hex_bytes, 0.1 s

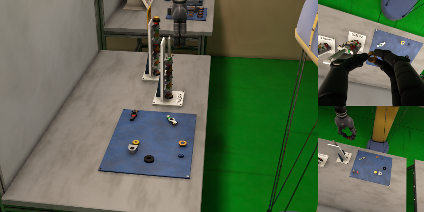R 84 663 1688, 0 100 0, 7 0 -100, 14, tips 0 -19 176, 15 17 178, -15 18 178. Base. Camera 1022, 0 51 86, 100 0 0

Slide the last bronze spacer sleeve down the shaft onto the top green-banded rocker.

7D16FE78E800800800FF2800800800800800800800800800800800800
